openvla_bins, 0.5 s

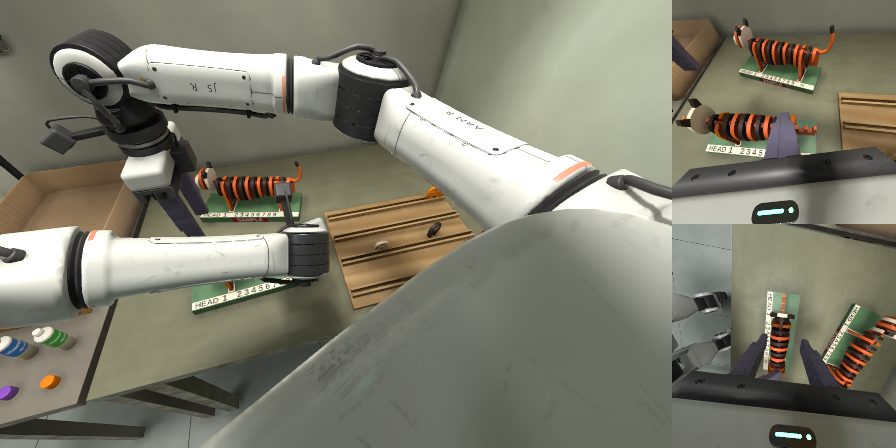R -258 -3 474, 0 64 77, -26 -74 62, 61. L -130 31 564, -35 -2 94, 87 -37 32, 0. Base. Head -38 49. Camera 588, 0 -65 -76

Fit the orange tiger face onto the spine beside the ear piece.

212 98 159 127 166 171 122 128 128 128 128 128 128 0 128 128 128 128 128
